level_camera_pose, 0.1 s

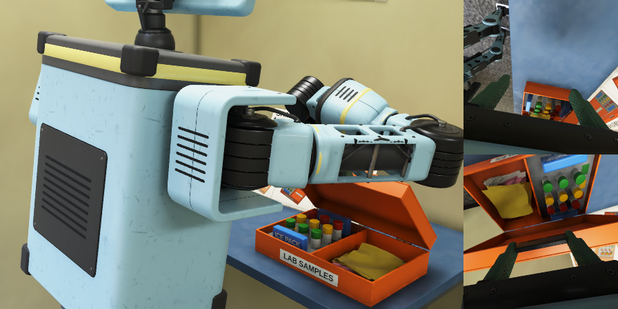R 236 386 1197, 38 86 34, -67 0 75, 80. L -28 458 1458, 27 91 -31, 76 1 65, 100. Base. Camera 636, 1 28 96, 100 -2 0
R559596549538586534433500575080 L493614614527591469576501565100 B500500500

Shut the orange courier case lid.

R557598548539585534433500575076
